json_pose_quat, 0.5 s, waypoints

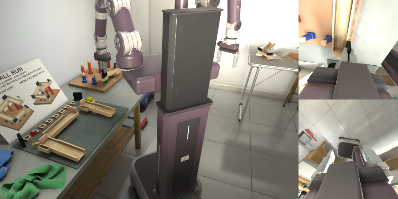R 89 -435 220, 0 0 -100, -93 -36 0, 94. L 456 241 141, 1 0 -100, -71 -70 -1, 7. Base. Camera -828 463 690, 79 -33 -52, -39 -92 0
{"right": {"position": [0.089, -0.435, 0.220], "rotation": [0.001, 0.823, -0.568, -0.002], "gripper": 0.094}, "left": {"position": [0.456, 0.241, 0.141], "rotation": [0.003, -0.923, 0.384, -0.002], "gripper": 0.007}, "base": [0.000, 0.000, 0.000]}

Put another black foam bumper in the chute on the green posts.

{"right": {"position": [0.088, -0.435, 0.220]}, "left": {"position": [0.457, 0.242, 0.136], "rotation": [-0.002, -0.923, 0.384, -0.005], "gripper": 0.000}}
